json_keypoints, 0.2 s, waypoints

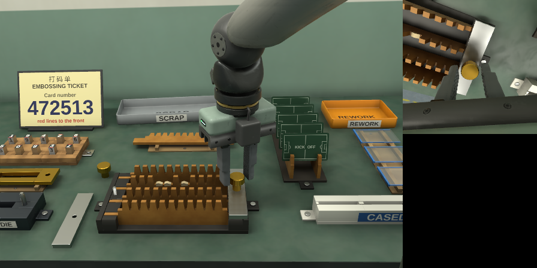R 355 235 869, 0 0 -100, 41 -91 0, 33. Camera -205 260 1239, 88 5 -47, 4 -100 -3
{"arm": {"points": [354.5, 235.2, 988.7, 343.8, 259.2, 868.7, 365.6, 211.3, 868.7]}}

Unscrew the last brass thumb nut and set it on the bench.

{"arm": {"points": [354.4, 235.1, 989.4, 368.1, 257.6, 869.4, 341.3, 212.3, 869.4]}}
